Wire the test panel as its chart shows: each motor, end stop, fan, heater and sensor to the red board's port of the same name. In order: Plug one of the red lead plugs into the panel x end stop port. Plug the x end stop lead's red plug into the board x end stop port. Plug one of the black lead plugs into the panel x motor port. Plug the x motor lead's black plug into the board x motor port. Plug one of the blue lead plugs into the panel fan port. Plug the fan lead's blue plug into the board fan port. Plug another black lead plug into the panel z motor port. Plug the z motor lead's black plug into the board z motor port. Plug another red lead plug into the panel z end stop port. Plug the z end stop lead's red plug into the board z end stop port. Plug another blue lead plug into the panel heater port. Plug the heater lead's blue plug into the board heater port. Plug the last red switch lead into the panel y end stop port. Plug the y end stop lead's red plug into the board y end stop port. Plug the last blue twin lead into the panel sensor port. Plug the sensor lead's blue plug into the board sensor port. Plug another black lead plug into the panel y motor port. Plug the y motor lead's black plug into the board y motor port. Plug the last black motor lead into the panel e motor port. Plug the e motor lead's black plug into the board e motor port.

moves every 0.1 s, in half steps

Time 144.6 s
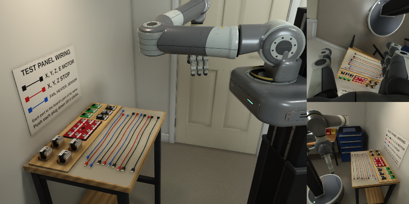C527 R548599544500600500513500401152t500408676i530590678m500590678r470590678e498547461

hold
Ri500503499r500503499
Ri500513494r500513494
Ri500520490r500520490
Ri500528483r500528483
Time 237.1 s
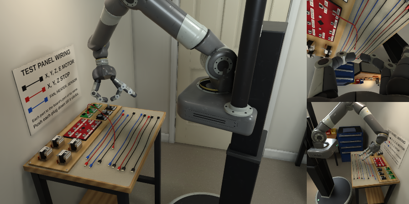C527 R442632516514592464598492517010t500482658i530625657m500516660r470622659e483510477

R439484574506528505500
R432494571508528506500
R429498569508528506500e476538533
R427500568508530506500
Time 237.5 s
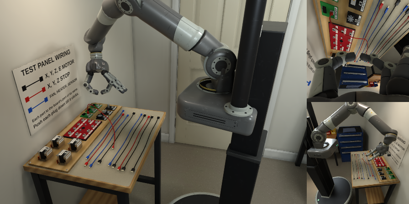C527 R427630532504595468600495496010t500482658i530625657m500516660r470622659e479516486

R429502569508530506500
R429504569507528508500
R430512565507528508500
R443540554504520505500
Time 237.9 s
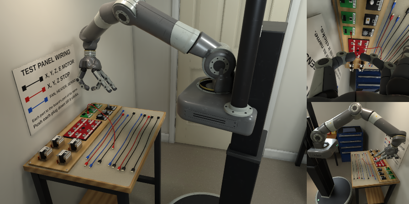C527 R412632547494596472597499475010t500482658i530625657m500516660r470622659e475526495

R458570537503508504500
R477592522
R491598509
R496586503
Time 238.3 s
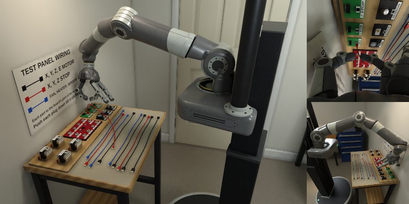C527 R407652551493596473596499473010t500482658i530625657m500516660r470622659e471541502

R497566501
R497544501
R498528499
Rt500499499
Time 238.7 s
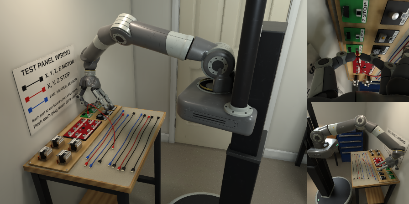C527 R407660551492596473596501473010t500482658i530625657m500516660r470622659e469547503

hold
R500500500
hold
R498502499
R496512494
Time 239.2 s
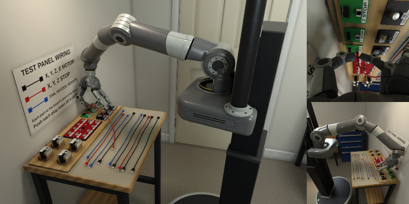C527 R407661551492596474596501473010t500482657i530625657m500516660r470622659e469547503

R493522487
R491524482
R491516482t500499501
R492510485t500498501
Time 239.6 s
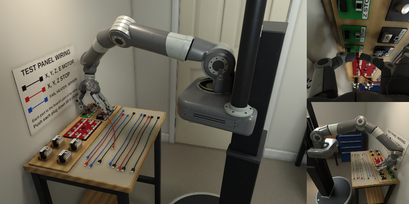C527 R406665548491596473596501473010t500482658i530625657m500516660r470622659e468549502

R495506488
R495502493
hold
hold
Rt500504500m500496500r500503497
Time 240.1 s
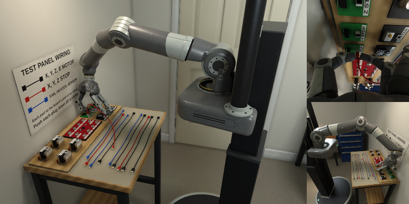C527 R406666547492596473596501473010t500482658i530625657m500516660r470622659e468550501

Rt500505500m500495500
Rt500505500
Rt500504500m500501500r500503497
Rt500500499i500498502m500497499r500502498
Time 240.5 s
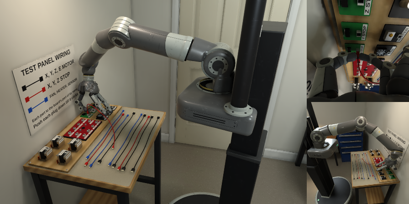C527 R405665547492596473596501473004t500486658i530625657m500513660r470621660e468550501

Ri500493506m500496498r500499500
Rt500500499i500493506m500495498r500498501
Rt500501499i500493506r500499501
Rt500502499i500494504m500497499r500501499
